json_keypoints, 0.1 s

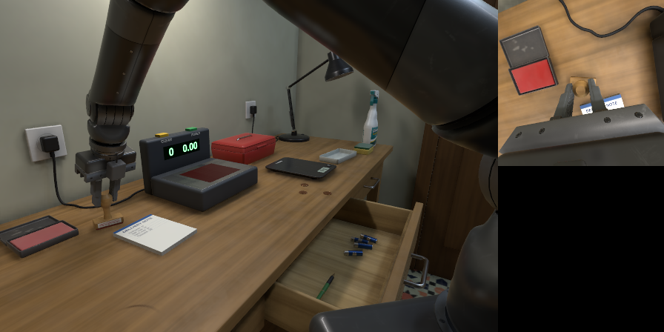R 534 551 215, 24 23 -94, 69 -73 0, 28. Camera -142 342 480, 94 -18 -29, -18 -98 0
{"arm": {"points": [504.7, 522.9, 327.9, 517.1, 568.6, 215.0, 550.4, 533.5, 214.8]}}

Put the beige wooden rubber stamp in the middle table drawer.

{"arm": {"points": [506.0, 520.1, 344.6, 528.1, 555.6, 231.6, 542.1, 540.9, 231.6]}}
